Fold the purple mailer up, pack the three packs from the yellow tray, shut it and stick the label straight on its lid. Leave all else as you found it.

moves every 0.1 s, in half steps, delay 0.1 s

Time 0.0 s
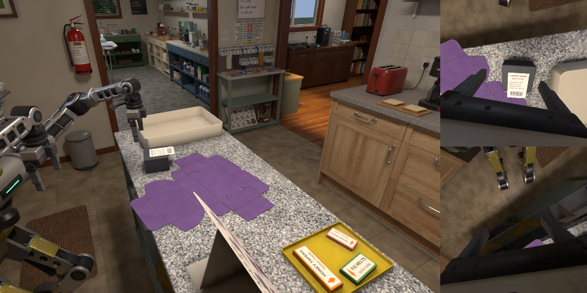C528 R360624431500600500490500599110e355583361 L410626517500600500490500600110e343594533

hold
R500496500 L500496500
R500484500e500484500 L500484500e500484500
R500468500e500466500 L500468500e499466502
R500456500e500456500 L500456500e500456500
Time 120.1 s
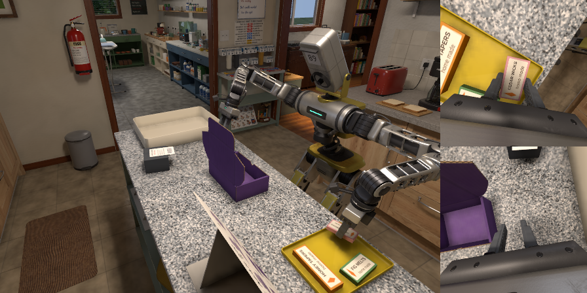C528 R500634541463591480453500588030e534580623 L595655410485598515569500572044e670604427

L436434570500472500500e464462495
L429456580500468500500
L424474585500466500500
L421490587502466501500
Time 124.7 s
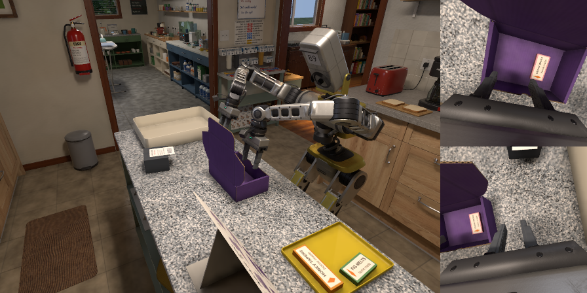C528 R500634541463591480452500588030e534580623 L531645483481598490451500587067e602576452

L571502395498498499500e590504436
L571502395498496499500e592508444
L570502397e591516451
L570504397501498498500e592524458
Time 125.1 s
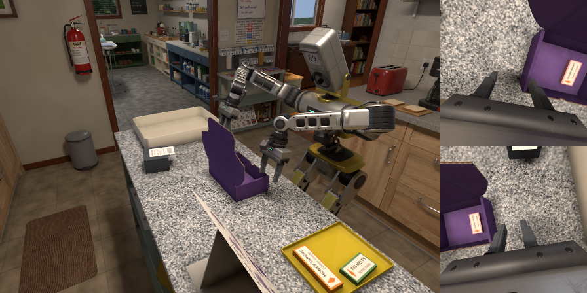C528 R500634541463591480452500588030e534580623 L549645457481598489449500586067e627578434

L570502397501496498500
L569502398e590548466
L570502397498498499500
L570502397498496499500
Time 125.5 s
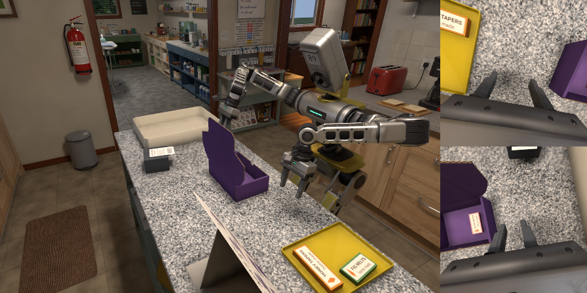C528 R500634541463591480452500588030e534580623 L564646434482598490448499585067e647587427

L570500397
L570502397500498500500
L570504397500496500500
L569506398
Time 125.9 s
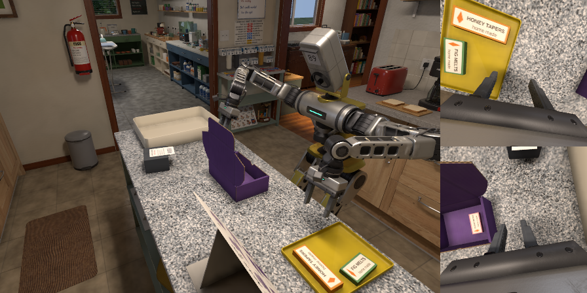C528 R500634541463591480452500588030e534580623 L580646411482598489446499584067e663596426

L568514400498498499500
L565522401498498499500
L554522418
L540516440498498499500
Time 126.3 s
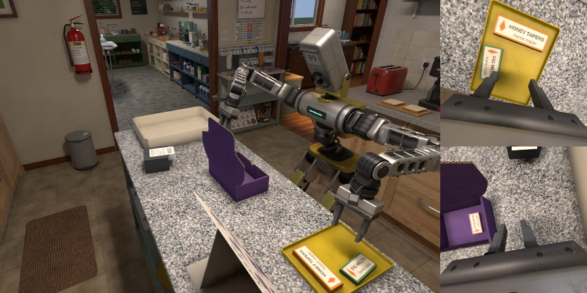C528 R500634541463591480453500588030e534580623 L595649390482598489444499583067e669602427

L521508468
hold
hold
hold
